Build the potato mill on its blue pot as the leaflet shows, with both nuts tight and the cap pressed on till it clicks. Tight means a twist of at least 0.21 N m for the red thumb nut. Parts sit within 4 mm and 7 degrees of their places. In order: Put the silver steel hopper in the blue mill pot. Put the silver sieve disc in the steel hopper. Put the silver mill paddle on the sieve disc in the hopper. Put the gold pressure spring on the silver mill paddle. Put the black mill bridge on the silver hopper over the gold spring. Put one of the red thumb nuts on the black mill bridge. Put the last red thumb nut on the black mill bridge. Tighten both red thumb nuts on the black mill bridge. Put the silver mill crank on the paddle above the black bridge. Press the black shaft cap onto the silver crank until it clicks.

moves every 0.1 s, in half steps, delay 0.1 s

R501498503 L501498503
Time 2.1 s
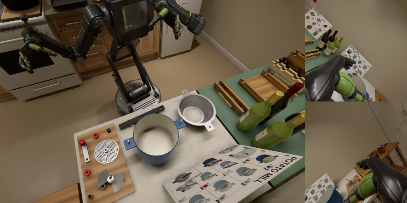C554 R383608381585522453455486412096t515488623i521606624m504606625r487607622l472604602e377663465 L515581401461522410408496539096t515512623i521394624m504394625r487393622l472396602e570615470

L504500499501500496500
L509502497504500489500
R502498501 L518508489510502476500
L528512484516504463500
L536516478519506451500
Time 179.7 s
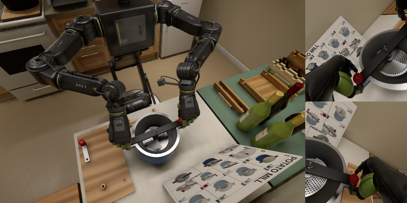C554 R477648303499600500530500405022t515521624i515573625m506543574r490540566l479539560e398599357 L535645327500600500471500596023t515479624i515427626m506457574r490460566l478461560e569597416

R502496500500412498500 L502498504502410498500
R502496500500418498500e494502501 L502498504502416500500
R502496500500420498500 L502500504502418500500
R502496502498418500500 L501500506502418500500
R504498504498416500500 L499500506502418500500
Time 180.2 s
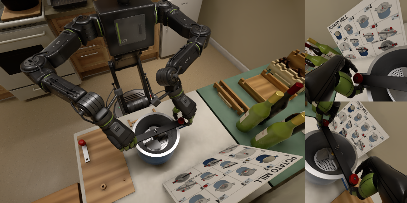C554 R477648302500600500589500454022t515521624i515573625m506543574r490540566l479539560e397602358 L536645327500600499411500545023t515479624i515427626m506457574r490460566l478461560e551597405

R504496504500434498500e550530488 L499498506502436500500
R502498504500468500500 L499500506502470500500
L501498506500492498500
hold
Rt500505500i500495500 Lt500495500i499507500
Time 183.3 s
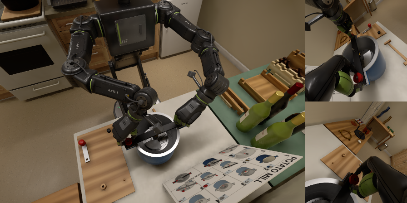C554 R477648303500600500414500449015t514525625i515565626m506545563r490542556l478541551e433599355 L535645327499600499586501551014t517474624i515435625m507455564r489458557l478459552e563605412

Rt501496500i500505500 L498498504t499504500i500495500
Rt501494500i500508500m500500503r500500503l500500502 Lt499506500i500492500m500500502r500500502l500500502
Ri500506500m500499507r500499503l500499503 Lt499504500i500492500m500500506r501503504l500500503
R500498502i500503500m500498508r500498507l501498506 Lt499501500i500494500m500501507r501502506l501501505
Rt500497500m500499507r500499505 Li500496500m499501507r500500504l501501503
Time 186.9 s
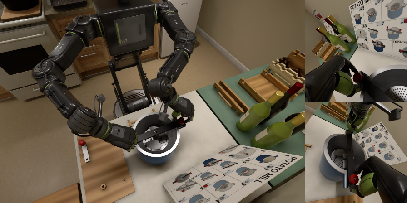C554 R478648303500600501599500490015t515525625i515566626m506544574r490541566l478539559e403604356 L535645328500600500400500510015t515474624i515432626m506457574r490460566l479461559e541599401

Rt501515496i502488496m500500497r500500497l501500497 Lt500493499i501509498m500500498r500500498l500500499
Ri502487496m500500497r500500497 Lt501489497i502514496m500500497r500500497l501500497
Rm500500497r500500497l501500497 Lt501488497i502515496m500500497r500500497
R502498504498508500500m500500497r500500497 L502498504500508500500m500500497r500500497l501500497
R500498502500538500500m500500497r500500497l500500498 L500498504500538500500m500500497r500500497
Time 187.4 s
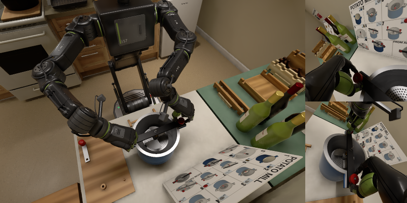C554 R478648303500600500599500488013t515527624i516565625m507544570r490540561l479540555e402604357 L536645327500600500401500512013t515473624i515434625m506457570r490460563l479461556e542599402

R500498502500568500500m500500497r500500497l500500498 L500498502500568502500t501488497i502512497m500500497r500500497l500500498
R500498504500580502500 L502498502498580502500t501487497i502512497m500500497r500500497l500500498
R500498504500582500500t502513497m500500497r500501497l500501498e488490503 L502498502498582502500e576490537
R500498502500584498500 L500498502500582500500i501512497m500500497r500499497l500499498
R498498502500586498500t504513497i501488497m500500497l500501498 L500498502500584500500
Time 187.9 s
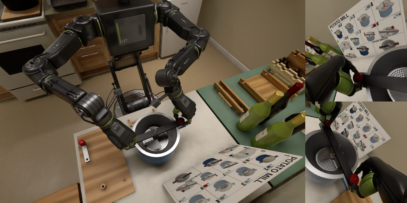C554 R478648303500600500573500432012t514527624i516565625m507544566r490541558l479540553e395601358 L536645328500600500427500568012t516473624i516435625m506457566r491460559l479461554e562598410

R498498502500590500500 L500498502500588502500
R500498502500594500500m500501498r499501499l500501499e548488486 L502498502498592502500m500499498r499499499l500499499e552512538
R500500502500592500500 L500498502498590502500e539504531
R498500502502588500500 L500498500500586502500
R498500502502586500500 L500498500500584502500t499488496i502513496m500499499r500498499l500499499
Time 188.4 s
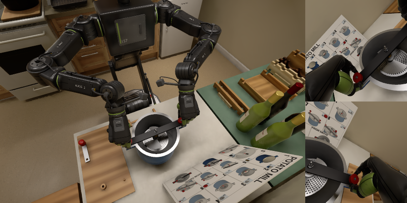C554 R477648303500600500500500400013t515527624i516565625m507545563r490542556l478542551e407599355 L535645328500600500500500600012t516472624i515434625m506456563r490459557l478459552e574600419

R498500502502584500500 L500498502498584500500
R498500502502584500500e583500494 L500500502498584500500
R498500502502584500500 L498500502500584500500
R498500502502586500500 L498500502500586500500
R500502504502572500500t501508498i500494498r500501500 L498500502498570500500t499493499i501507499
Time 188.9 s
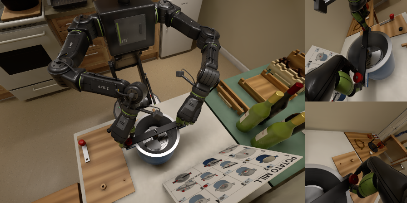C554 R477648303501600500424500435013t515526624i516564625m507545563r490542556l478542551e428600355 L535645327499600500576500565013t516473624i515435625m506455562r490457556l478458551e567606414

R498500504502536502500t500501500i500499500r500500499 L498500504498536500500t500499500i500501500
R498500502500510500500t501498500i500502500r500499500 L498500504500512498500t500502500i500498500
R498500502500502500500t501496500i501504500r500499500 Lt499503500i500496500
Rt501495500i500507500m500500502r500499502l500499501 Lt499505500i500493500m500500502r500501502l500501501
Rt501495500i500506500m500499506r500501504l500499504 Lt499505500i500492500m500501506r500502504l500502504
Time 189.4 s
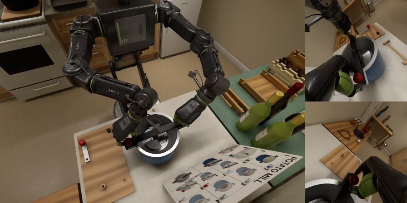C554 R477648303500600500414500449018t515523624i516567625m507545563r490541556l478542551e433600355 L535645327499600500586501551017t516476624i515434625m506455562r490457556l478458551e563605411

Rr500500504l500499503 Lt499502500i500492500r500503505l501503504
Rm500500506r500499503l501499505 Li500494501m500500506r500501506l501501505
R502500502500482500500t500498500m500500506r500497504l500500503 L500498502500484498500i500495501m500500506
R500498502500450500500l500500503e452492494 L502498502500450498500m500501505r500500504l500500503e543500529
R498498502500426500500r500500502 L502500502500424500500m500501503
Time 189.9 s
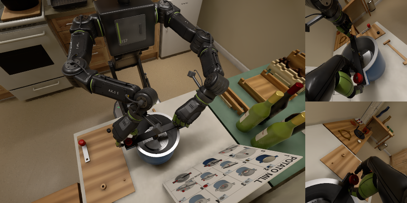C554 R477648303500600500420500441023t516520624i516572625m507544572r490539563l478540557e428599355 L535645327500600500581500559024t515479624i515425625m506456572r490459564l479461557e567605414

R498498504500416500500t499499500r500501502 L502500504500416500500i500499500l500500502
R500498502498416500500l501500501 L500498502500418500500i499501500r500500501e527468523
R500498500498418500500t499502500e425496505 L498496502498418500500i500503500e511476509
R498496500500416500500r500501501 L500496504500416500500i500503500
R500496502500416500500t500502500l500499501 L500498504500416500500
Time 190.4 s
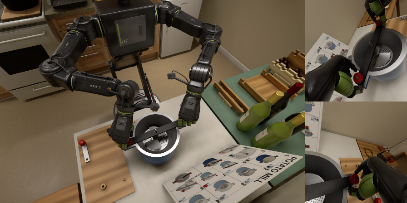C554 R477648303500600500484500401024t515519624i516572625m507544574r490540565l479540559e407599355 L535646327500600500517500599023t515479624i515425626m506457574r490460566l478461559e574600420

R502496502500414498500 L500496502500414500500i500501500
R502496500500410498500e446502514 L498498502500408500500e452484462
R500498500498408498500 L500498502500406500500
R500496500498414498500e477502505 L500498502500414500500
R500498502500420498500 L502500504502418500500
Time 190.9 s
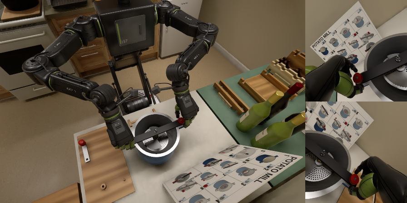C554 R477649303500600500562500421022t515521624i516572625m507544574r490540566l478539559e395600358 L535646327500600499438501579023t515479624i515427626m506457574r490460566l478461559e563597411

R504494500500420498500 L501498506502418500500e422496459
R504496502500418500500 L501500506502418500500
R504496502498418500500 L500498504502418500500
R502496504498438498500 L499500506502440500500
R502496504498470498500 L499500506502472498500
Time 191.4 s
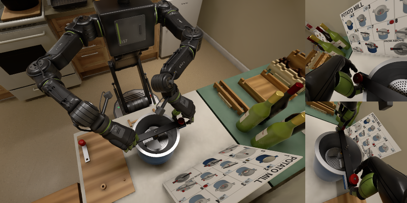C554 R478648302500600501599500483022t515521624i516572625m507544574r490540566l478539559e402604357 L535645327500600500401500516023t515479624i515427626m506457574r490460566l478461559e542597402

hold
R502498504 L501500506500500500500
hold
hold
hold
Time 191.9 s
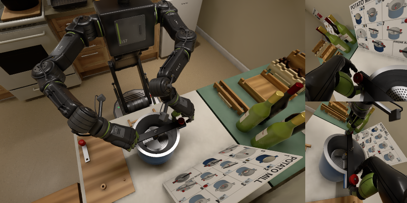C554 R478648303501600500600499490022t515521624i516572625m507544574r490540566l478539559e403604356 L536645328500600500400500510023t515479624i515427626m506457574r490460566l478461559e541597401

L500496502
R500496502500500502500t500505500i499496500 L500494504t500495500i500505500
hold
R502494504i500496500 L502496504t500495500i500506500
Rt500504500i500495500 Lt500496500i500506500
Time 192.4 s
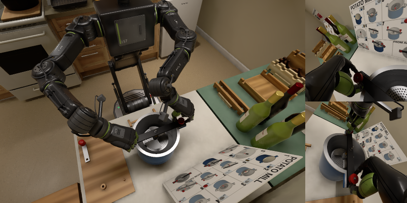C554 R478648302500600500600500490017t515525624i515569625m507544574r490540566l478539559e403604356 L535645328500600500400500510016t515475624i515431626m506457574r490460566l478461559e541597401

Rt500499500 Lt500496500i500506500
Ri500495500 Lt500499500i500502500
Rt501506499i501496499 Lt500492498i501509497m500500499r500500499l501500499
Rt501513497i502490497m500500497r500500498l501500498 Lt501484495i502517494m500500497r500500497l501500497
R500498504500506500500t501511498r500500497 L500498504500506500500t502478493i503521492
R500498504500528500500t501510498m500500497r500500497l501500497 L500496504500528500500m500500497r500500497l501500497
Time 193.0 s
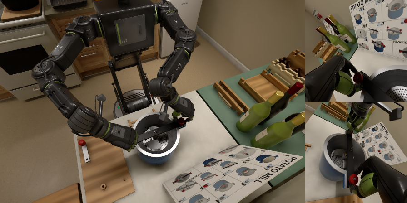C554 R478648302500600500599500486014t515526624i516565625m507544571r490540563l479539558e403604356 L535645328501600501401500514011t515472624i515435625m506457571r490460563l479461557e541597402

R500498504500552500500t501510498m500500497r500500497 L502496504498552500500i503521493m500500497r500500497
R500496504500564500500t502511498i501491498m500500497r500500497l501500498 L502496502498564502500i504521493m500500497r500500497l500500498e569494526
R500496504500566500500t502510498m500500497r500500497l500500498 L502496502500566502500m500500497r500500497l500500498
R500498502500568500500 L500496502500566500500
R500498502500568498500t503509498m500500497r500501497l500500498 L500496502500566500500t501479493m500500497r500499497l500499498e555500531
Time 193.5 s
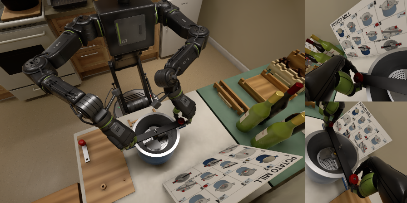C554 R478648302500600500578500438013t514527624i516565625m507544567r490540560l479539555e395600358 L536645328501600500422500563012t516472624i516435625m507456567r490460559l479461554e558596409

R500498502500568498500 L500496502500566502500
R500498502500568500500m500500497r500501498l500501498 L500496502498566502500m500500497l500499498
R500498502500566500500r500501498 L500496502498566502500m500499498r499499499e543506531
R500498502500566500500t503512497i501489497m500501498 L500496500500566502500
R500498504502566500500t503511497i501491497r499501499l500501499 L498496502500566502500
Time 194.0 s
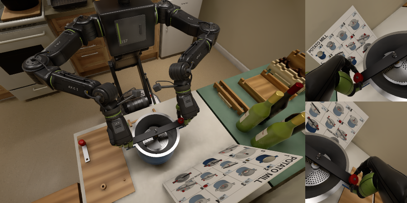C554 R477648303500600500527500404013t515526624i516565625m507544563r490542557l478540552e400599357 L536645328501600500473500596012t515472624i516435625m507456563r490459557l478459551e571598417

R500498502502568500500t503513497i501489497r499501499e554488488 L498496500500566502500m500499499r500499499l500499499
R500498502500568500500t503511498i501491498l500501499 L500496502498566500500
R500498504500568500500t503513497i501489497r500501499 L500496502498566500500
R498500504500568500500t503516496i501487496 L498496502500566500500
R498500502502566500500t504518495i502485495 L498496502500566500500
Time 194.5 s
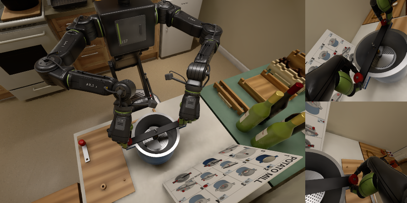C554 R477648303500600500465500406013t514526624i515564625m507545563r490543556l478542551e414598355 L535645327500600500534500594012t515472624i516436625m507455562r490458556l478458551e574602420

R498498502502566500500t504520494i503483494 L498496502498566500500
R500498504500566500500t505523493i503482494e572500501 L498498504498568500500
R500500504500566500500 L498498504500568500500
R498500502502562500500 L498498504500562500500
R498498504502538500500 L498498504500538500500
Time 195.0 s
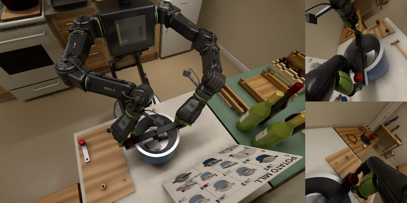C554 R477648303500600500418500443012t512527624i516563625m507545563r490543555l478542551e431599355 L535645327499600500582501557012t516472624i516436625m507455562r490458556l478458551e565606413

R498498504500514500500 L498498504500514498500
hold
Rt508522493
Rt507517496i502487496 Lt501484496i502516495r500499500
Rt502506499i500495499 Lt500495499i500505499r500499500
Rt500499500i500501500 Lt500501500i500499500r500501500
Rt500497500i500503500 Lt500503500i500497500r500501500
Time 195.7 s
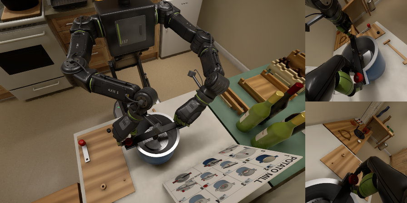C554 R477648303500600500415500448014t512525624i516564625m507545563r490543555l478542551e433599355 L535645327500600500585500552014t516474624i516434626m507455562r490457556l478458550e563605412

Rt500495500i500505500 Lt500504500i501495500
Rt502495500i500507500m500499505r500498504l501499504 Lt499506500i500493500m500501505r500501504l501502502
Rt502497500i499506500m500499506r500499503l500499503 Lt499504500i499495500m500502507l500502505
Rt502499500i499503500m499500506r500498506l501498506 Lt499502500m500502507r500501507l500501504
Rm499500506r500499504l500500503 Lm500500506l500501505
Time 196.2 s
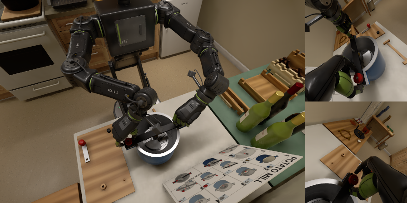C554 R477648303500600500414500448023t514520624i515572625m507544569r490541560l478540555e433599355 L535645327500600500585500552023t516480624i516427626m507457569r490459561l478460555e563605411

Rt501500500m500499505l500500503 Lm500500505r500500504
Rr500500502l500500502 Lr500500502l501500504
Rm500500502r500500502 Lr500500502l501500502
Rr500500502
R500498502500494500500r500500502l501500501 L500496504500494500500
R500498502500464500500r500500502 L500496502500464500500e530498522
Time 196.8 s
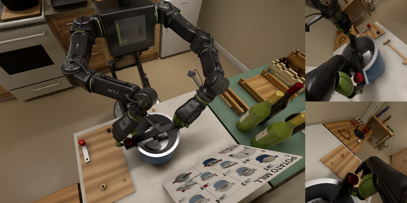C554 R477648303500600500415500448023t514520624i515573625m506543574r490540564l478540559e432599355 L535645327500600500585500553023t515480624i515427626m507457574r490460566l479461559e564605412

R498496500498432500500 L500498502500432500500
R498496502498416500500l500499501e418492496 L500496504500418500500
R500496504498416500500 L498496504498416502500
R500496502500418500500 L498496504498418502500
R500498500500416500500 L500498504500416500500
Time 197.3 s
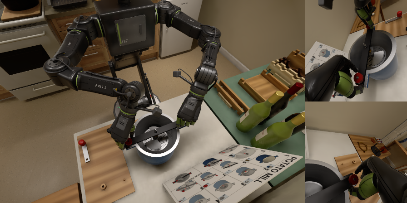C554 R477648303500600500464500407023t515520624i515573625m506543574r490540566l479539560e413598355 L535645327500600500536500593023t515480624i515427626m507457574r490460566l479461559e574601420

R500500500500412500500e428500512 L500498502502410500500e482504486
R500500502500408500500 L500498500500408502500
R502496502500406498500 L500500502500406500500
R502496502500406498500e460504511 L500496502502404500500e443486455
R500496500500412498500 L500498504502410500500
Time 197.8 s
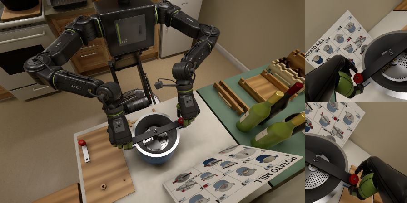C554 R477648303499600501546501411023t515520624i515573625m506543574r490540566l479539560e396598358 L535645327500600500455500589023t515480624i515427626m507457574r490460566l479461559e566600413

R502496500500418498500 L502498504502416498500
R504498500498434498500 L502498504502432498500
R504496502498466498500 L501498506502464500500
R502496504 L501500506
R502496504500498500500
